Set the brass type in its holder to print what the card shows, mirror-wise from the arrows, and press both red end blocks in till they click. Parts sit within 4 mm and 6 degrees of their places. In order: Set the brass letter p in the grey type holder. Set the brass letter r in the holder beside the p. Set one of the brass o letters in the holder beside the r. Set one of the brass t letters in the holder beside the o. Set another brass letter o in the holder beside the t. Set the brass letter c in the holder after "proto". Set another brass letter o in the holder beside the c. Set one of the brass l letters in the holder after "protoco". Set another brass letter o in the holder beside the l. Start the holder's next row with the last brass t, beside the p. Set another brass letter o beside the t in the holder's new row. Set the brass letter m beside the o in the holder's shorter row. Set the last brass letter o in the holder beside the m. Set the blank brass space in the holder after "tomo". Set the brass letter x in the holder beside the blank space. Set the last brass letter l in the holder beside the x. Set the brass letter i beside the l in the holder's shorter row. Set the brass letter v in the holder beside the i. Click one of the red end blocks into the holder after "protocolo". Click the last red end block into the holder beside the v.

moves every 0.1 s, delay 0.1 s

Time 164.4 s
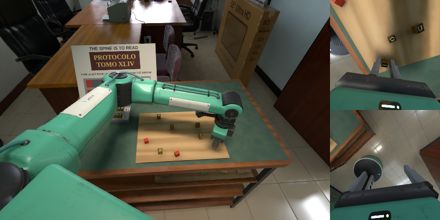C545 R630573264499600500590501457110e651541177 L553646344500600499546500589026e460583355 E525545

L499499500500500500500
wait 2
L499499499500500500493
hold
L499499499500500500504
hold
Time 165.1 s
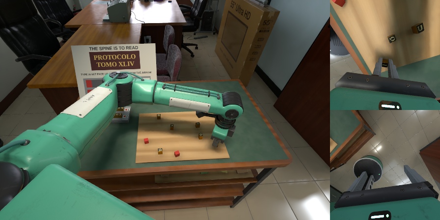C545 R630573264499600500590501457110e651541177 L553646344500600500546500589017e461583355 E525545

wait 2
L499490500
L498481500
L493478501
L485481504500499500500
L468487509500496500500
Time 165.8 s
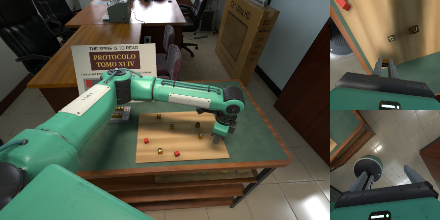C545 R630573264499600500590501457110e651541177 L551639345500600500546500589017e457579356 E525545

L451494513500495500500e452493505
L441498515500494500500
L438499516499494500500
L438499516499494500500
L437500516500494501500
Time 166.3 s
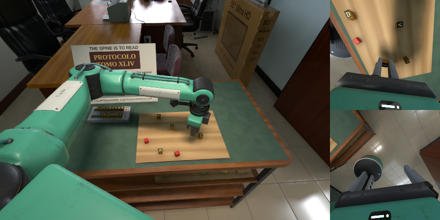C545 R630572264499600500590501457110e652541176 L523636353501600500537500593017e426577356 E525545

L438500516500494501500e443491486
L437500517500494500500
L438500516500494500500
L437500516500494501500
L437499517500494500500
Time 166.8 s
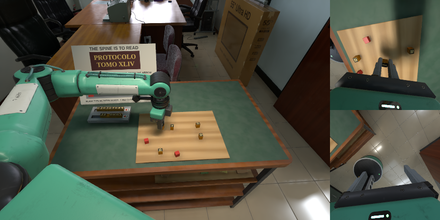C545 R630573264499600500590501457110e652541176 L492637361500600500527500596017e400574347 E525545

L437500516500493500500
L437500516500493500500
L438500517500494501500
L439500516500494501500
L438500516500494500500
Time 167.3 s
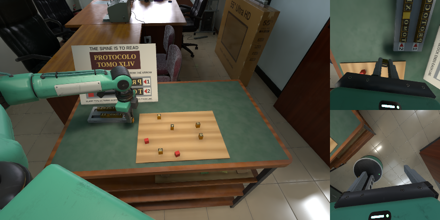C545 R630573264499600500590501457110e652541177 L458637371500600500515500599017e375569330 E525545

L437499516500494500500
L438499516500494500500
L442500515500494501500
L447500514501494501500
L464499509501496500500
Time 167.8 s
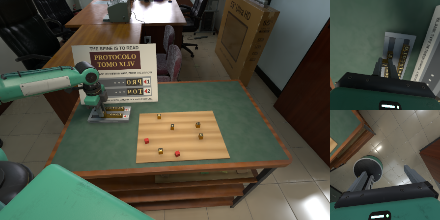C545 R630573264499600500590501457110e652541177 L421638381500600499502501600017e360563311 E525545

L480499505500498500500
L492499502
hold
hold
hold
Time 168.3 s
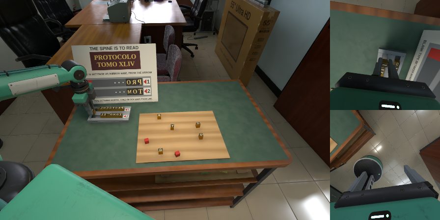C545 R631573264499600500590501457110e652541177 L413638383500600500499500600017e359563310 E525545

hold
hold
L502498499
hold
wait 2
L508507498
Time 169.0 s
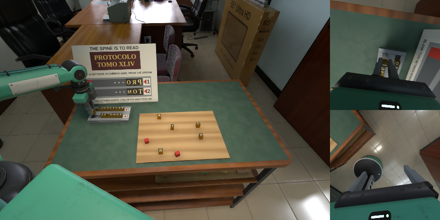C545 R630573264499600500590501457110e652541177 L413638383500600500499500600017e359563310 E525545

L516513498
L513513499
L504511499
L501509499
L501506499
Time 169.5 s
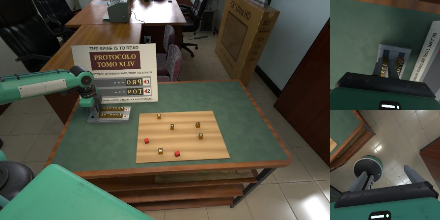C545 R630573264499600500590501457110e652541177 L418645383500600500499500600017e361565313 E525545

L501503499
hold
hold
L500499499
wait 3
L500499499500500500510
L500499499500500500509
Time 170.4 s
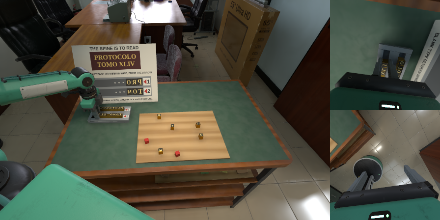C545 R631573264499600500590501457110e652541177 L418645383500600500499500600017e361565314 E525545

hold
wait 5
L499499500
hold
hold
L500493499
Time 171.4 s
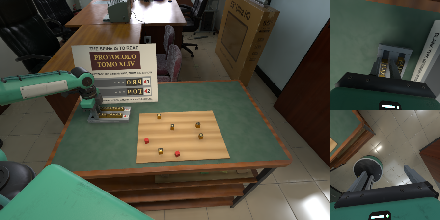C545 R630573264499600500590501457110e652541177 L418645383500600500499500600026e361565314 E525545

L501487498
L506485497
L515485496
L533490494500501500500
L550495491500502500500
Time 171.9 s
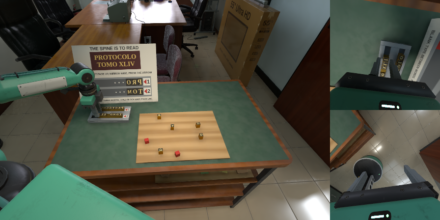C545 R631573264499600500590501457110e652541177 L421639382500600500499500600026e361565314 E525545

L560499488
L563500487500502500500
L564500487e531510533
L564499487501502500500e536510534
L564499487501503500500
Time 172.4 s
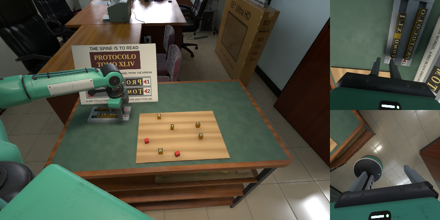C545 R630573264499600500590501457110e652541177 L457639376500600500503500600026e378572333 E525545

L563500487
L563500487500502499500
L563500487500502499500
L561500488500502500500e552509525
L555499489500502500500e550506521
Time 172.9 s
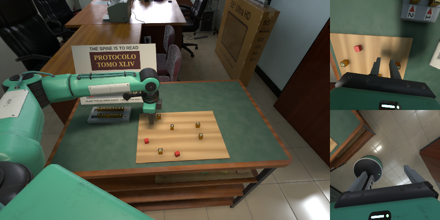C545 R630573264499600500590501457110e652541177 L489639369500600500506500600026e399579346 E525545

L538499492e535504513
L519500495
L507499498
hold
hold
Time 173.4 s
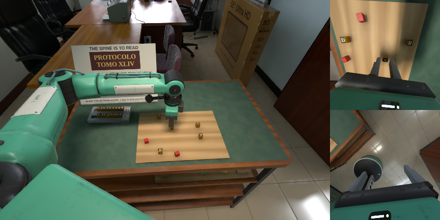C545 R630573264499600500590501457110e652541176 L507639366500600500508500600026e415580352 E525545

hold
hold
hold
L498499500
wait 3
L499508500
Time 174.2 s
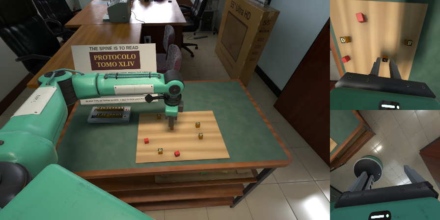C545 R630573264499600500590501457110e652541177 L507639366500600500508500600026e415580352 E525545

L498515500
L498516500
L499512500
L499506499
L499501499
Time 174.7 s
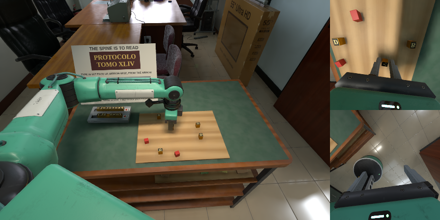C545 R630573264499600500590501457110e652541176 L507646366500600500508500600026e415583351 E525545

hold
L499500500500500500486
hold
L500499499
hold
L499499499500500499493
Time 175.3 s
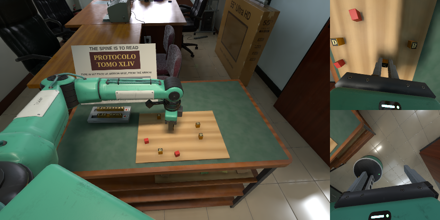C545 R630573264499600500590501457110e652541177 L507646366500600500508500600018e415583351 E525545

hold
L499499500500500500504
hold
hold
hold
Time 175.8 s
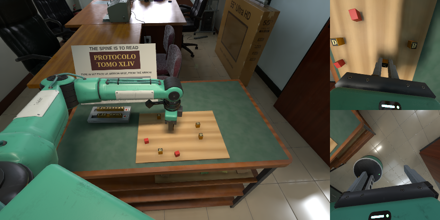C545 R630573264499600500590501457110e652541176 L507646366500600500508500600017e415583351 E525545

hold
L499490499
L498482500
L494479501
L486481501500499500500
L468487504
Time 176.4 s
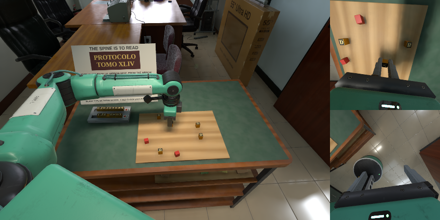C545 R630573264499600500590501457110e652541176 L504638367500600500508500600017e411580351 E525545

L451493508500499500500
L443498509500498500500e454488480
L439500509
L438500510500499500500
L439500510500498500500
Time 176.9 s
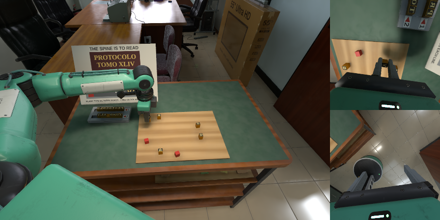C545 R630573264499600500590501457110e652541176 L473637372500600500505500600017e386574339 E525545

L439500509
L438500509500499500500
L438500510500498500500
L439500510500498501500
L439500510500498501500
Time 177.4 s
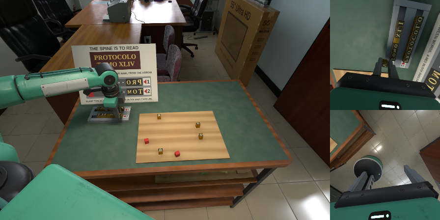C545 R630573264499600500590501457110e652541177 L443637377501600500502500600017e370569324 E525545

L440500509
L442500509500499500500
L447500508500499500500
L464499505
L480499503500499501500
